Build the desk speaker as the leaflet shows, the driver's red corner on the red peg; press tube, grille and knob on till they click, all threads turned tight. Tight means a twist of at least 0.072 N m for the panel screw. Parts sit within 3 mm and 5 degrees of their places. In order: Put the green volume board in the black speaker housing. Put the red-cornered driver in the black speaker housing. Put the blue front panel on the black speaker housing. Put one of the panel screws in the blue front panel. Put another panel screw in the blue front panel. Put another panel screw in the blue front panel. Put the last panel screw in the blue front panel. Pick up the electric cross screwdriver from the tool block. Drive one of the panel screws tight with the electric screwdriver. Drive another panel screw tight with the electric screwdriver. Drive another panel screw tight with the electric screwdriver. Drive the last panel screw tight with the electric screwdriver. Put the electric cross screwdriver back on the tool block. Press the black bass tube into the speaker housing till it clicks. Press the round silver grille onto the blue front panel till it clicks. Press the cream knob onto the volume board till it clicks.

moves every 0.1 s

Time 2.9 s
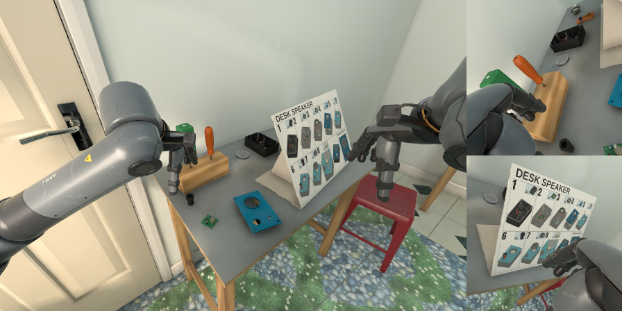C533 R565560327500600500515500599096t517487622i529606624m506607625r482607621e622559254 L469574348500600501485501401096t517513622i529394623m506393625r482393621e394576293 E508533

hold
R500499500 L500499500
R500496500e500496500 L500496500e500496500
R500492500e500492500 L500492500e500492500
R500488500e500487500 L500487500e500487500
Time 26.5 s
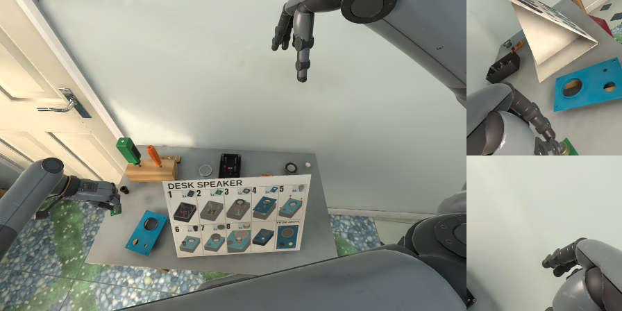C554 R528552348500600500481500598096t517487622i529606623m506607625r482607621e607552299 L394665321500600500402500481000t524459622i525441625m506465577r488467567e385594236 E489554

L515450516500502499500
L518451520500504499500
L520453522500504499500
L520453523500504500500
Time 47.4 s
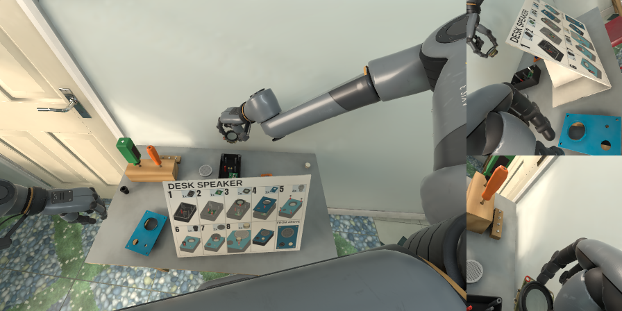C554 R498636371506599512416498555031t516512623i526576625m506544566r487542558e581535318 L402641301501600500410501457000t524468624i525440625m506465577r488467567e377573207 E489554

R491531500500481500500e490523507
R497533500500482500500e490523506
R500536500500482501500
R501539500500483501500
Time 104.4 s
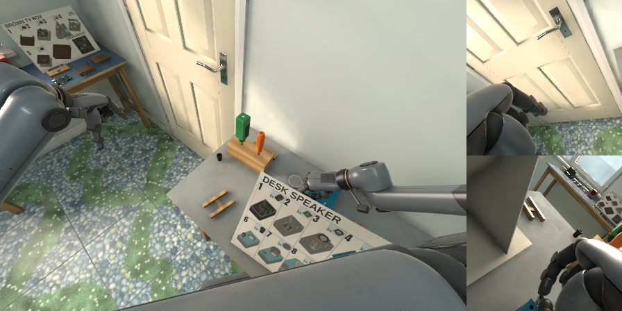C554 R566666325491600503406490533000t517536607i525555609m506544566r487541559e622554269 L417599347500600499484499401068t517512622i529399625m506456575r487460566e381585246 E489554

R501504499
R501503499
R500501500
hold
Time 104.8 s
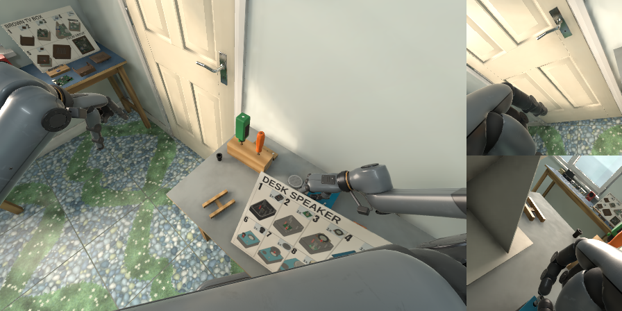C554 R566667325490599504406489533000t517536607i525555609m506544566r487541559e622555269 L417599347500600499484499401068t517512622i529399625m506456575r487460566e381585246 E489554

hold
hold
R501500500501500501500
hold
R500501500
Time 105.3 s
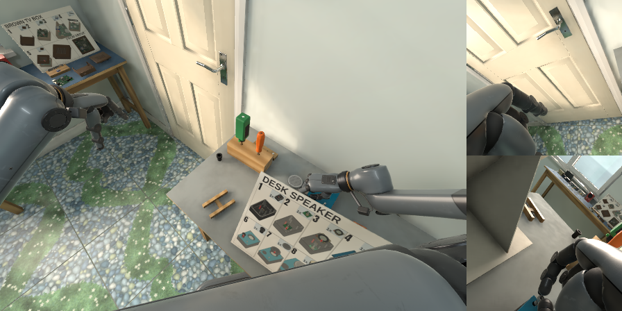C554 R566667325489599505406488533000t517536607i525555609m506544566r487541559e622556268 L417599347500600499484499401068t517512622i529399625m506456575r487460566e381585246 E489554

hold
R500502500
R500503500
R500503499
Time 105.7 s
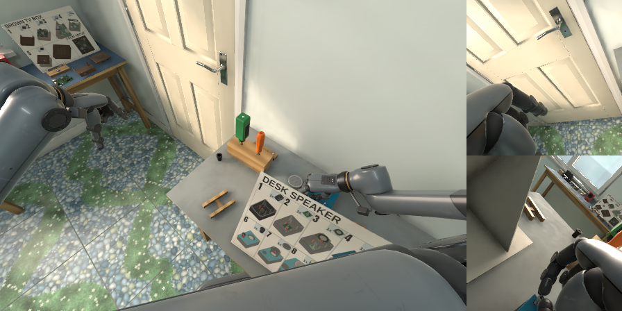C554 R566668325489599505406488533000t517536607i525555609m506544566r487541559e622556268 L417599347500600499484499401068t517512622i529399625m506456575r487460566e381585246 E489554

R500503499
R500503500
hold
hold
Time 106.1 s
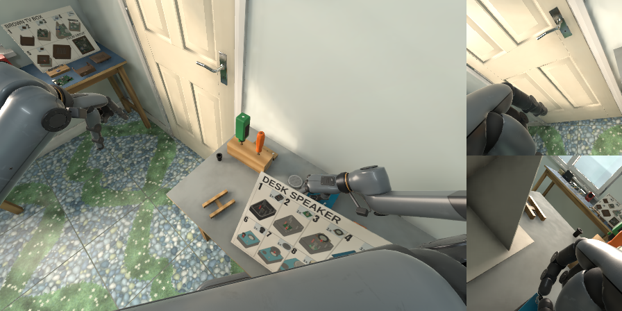C554 R566669325489599505406488533000t517536607i525555609m506544566r487541559e622557269 L417599347500600499484499401068t517512622i529399625m506456575r487460566e381585246 E489554

hold
Rt500502499i500498499
Rt500501500i500499500
Rt500499500i500501500
Rt500498500i500502500
Rt500497500i500503500
Rt500496500i500505500m500500504r500499503
Rm500500506r500499505
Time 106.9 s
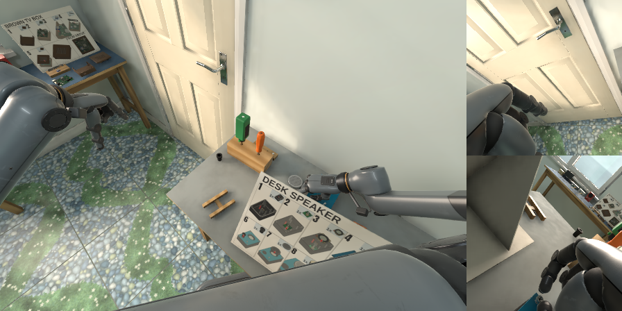C554 R566669325489599505406488533003t517532607i525559609m506544568r487541560e622557269 L417599347500600499484499401068t517512622i529399625m506456575r487460566e381585246 E489554

Rm500500506r500499506
Ri500501500m500500505r500500505
hold
Rm500500502
hold
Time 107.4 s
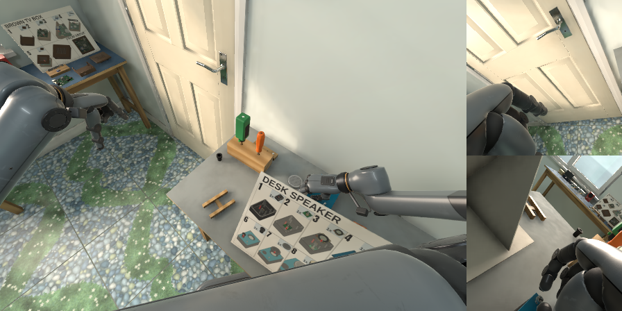C554 R566669325489599505406488533005t517531607i525561609m506544575r487540566e622557269 L417599347500600499484499401068t517512622i529399625m506456575r487460566e381585246 E489554

hold
R500499499
R500497499
R500494500
R500492500
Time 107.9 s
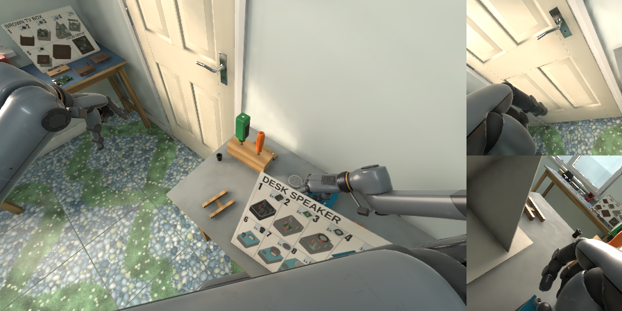C554 R566667325489599505406488533005t517531607i525561609m506544575r487540566e622556268 L417599347500600499484499401068t517512622i529399625m506456575r487460566e381585246 E489554

R500491500
R500492500
hold
hold
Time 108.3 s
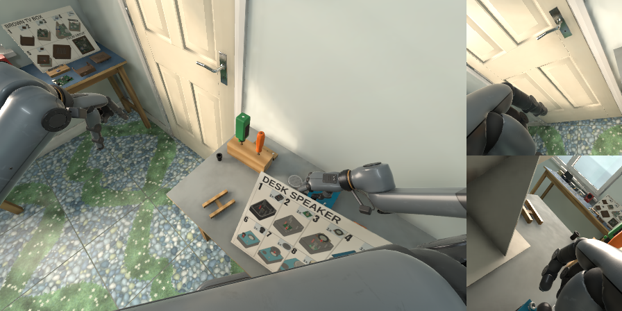C554 R566665325489599505406488533005t517531607i525561609m506544575r487540566e622553268 L417599347500600499484499401068t517512622i529399625m506456575r487460566e381585246 E489554

hold
R498493512499503500500t500499500i500501500
R496488525499506499500
R494491538499509497500
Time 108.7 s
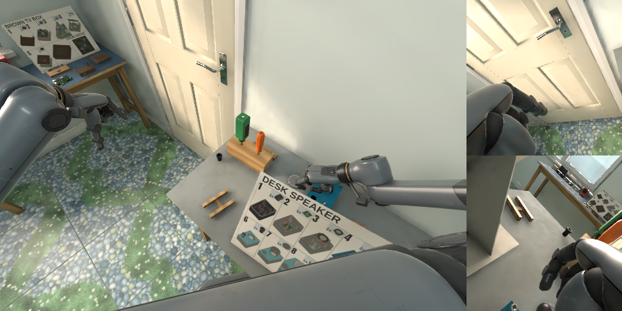C554 R565662332490599504408489539006t517531607i525562609m506544575r487540566e622553270 L417599347500600499484500401068t517512622i529399625m506456575r487460566e381585246 E489554

R492497547498512496500
R491499553498513496500
R491500554498513496500
R488502552498513496500
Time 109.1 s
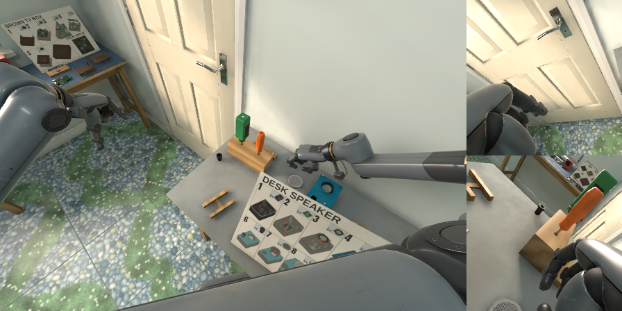C554 R562662354497600502417496556006t517530607i525562609m506544575r487540566e617557282 L417599347500600499484499401068t517512622i529399625m506456575r487460566e381585245 E489554

R484504550498512497500
R478508545499508498500
R473512540500504498500
R472514533500502499500
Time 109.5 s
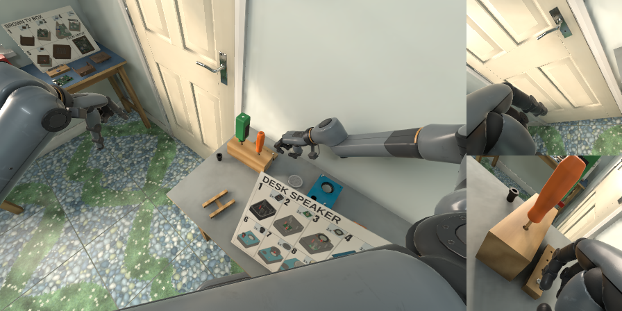C554 R553666373500600500423500564006t517530607i525562609m506544575r487540566e606562298 L417599347500600499484499401068t517512622i529399625m506456575r487460566e381585246 E489554

R474514526
R479514519
R485512512
R492506506
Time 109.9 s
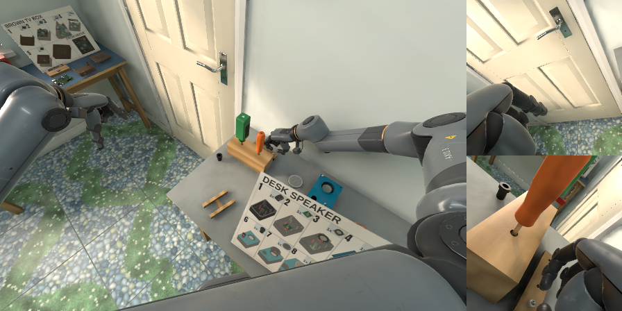C554 R545672380500600499423500564006t517530607i525562609m506544575r487540566e596568306 L417599347500600499484499401068t517512622i529399625m506456575r487460566e381585245 E489554

hold
hold
hold
hold
hold
